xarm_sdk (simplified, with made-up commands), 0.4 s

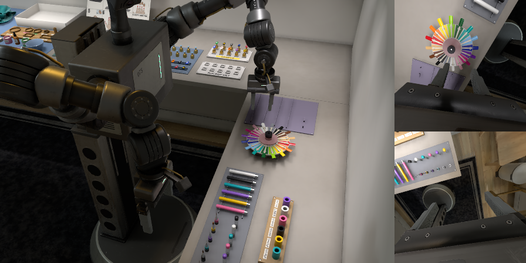R 369 -462 284, 0 0 -100, 0 -100 0, 110. L 486 166 186, 0 0 -100, -98 -20 0, 50. Base. Camera 691 -995 1023, -29 72 -63, 94 34 -3
right.set_servo_cartesian([368.8, -461.6, 284.4, -180.0, 0.0, 0.0])
right.set_gripper_position(850)
left.set_servo_cartesian([485.9, 165.9, 186.3, 179.8, 0.0, -78.5])
left.set_gripper_position(389)
base.move(0.0, 0.0, 0.0)

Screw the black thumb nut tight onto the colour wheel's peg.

finish()
